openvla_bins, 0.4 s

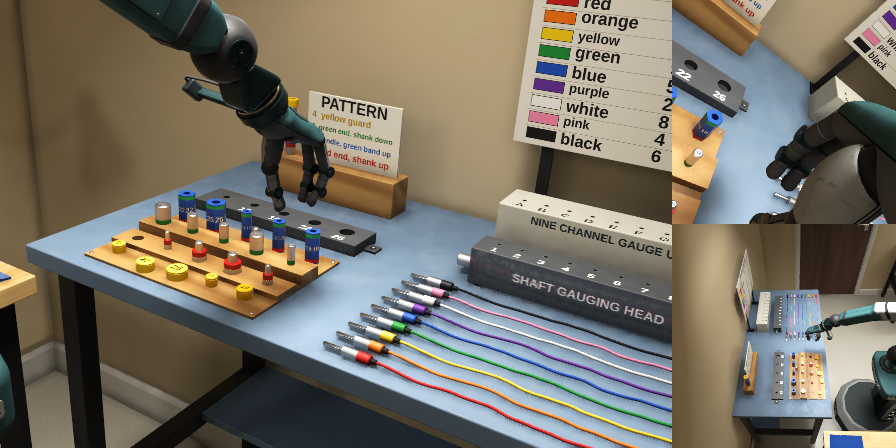R -56 -36 1001, -3 93 38, 76 -22 61, 30, tips 15 24 124, 24 68 126, 6 70 125. Base. Camera 505, 5 -92 -38

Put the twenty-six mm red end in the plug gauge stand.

69 144 153 130 102 117 57 128 130 128 128 129 128 129 128 128 128 128 128
